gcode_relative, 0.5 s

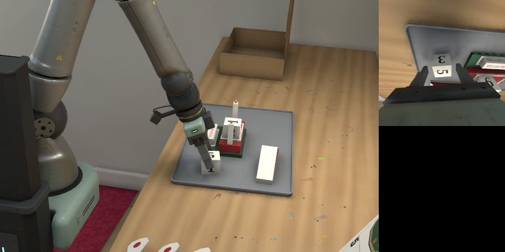R 230 -352 48, 8 -36 -93, 97 23 -1, 71. Base. Camera -1031 -564 805, 87 18 -47, 22 -98 2

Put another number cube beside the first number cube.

G91 G1 X1.3 Y-2.4 Z-6.8
